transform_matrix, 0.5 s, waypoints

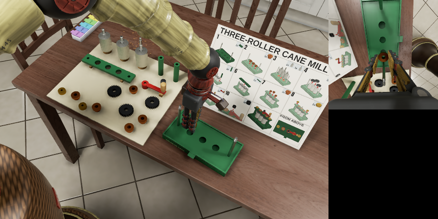R 676 43 96, 0 1 -100, -88 -48 0, 31. Camera 356 -373 898, 26 51 -82, 90 -44 1
matrix: 0.475 -0.880 -0.004 0.676 -0.880 -0.475 0.007 0.043 -0.008 0.000 -1.000 0.096; gripper: 0.031

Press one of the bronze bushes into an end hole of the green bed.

matrix: 0.475 -0.880 0.002 0.676 -0.880 -0.475 0.006 0.043 -0.004 -0.005 -1.000 0.068; gripper: 0.024
